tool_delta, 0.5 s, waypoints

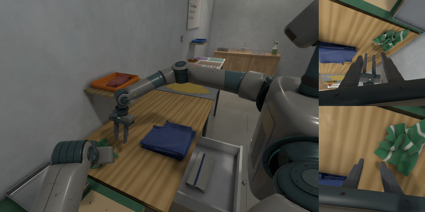R -221 603 719, -13 99 -6, -92 -10 37, 44. L -216 459 447, -8 72 69, -99 0 -12, 49. Base. Camera 1479, 0 48 88, 100 1 0

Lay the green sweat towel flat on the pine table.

R518528580491498554500 L480498468541468531500 B500500500
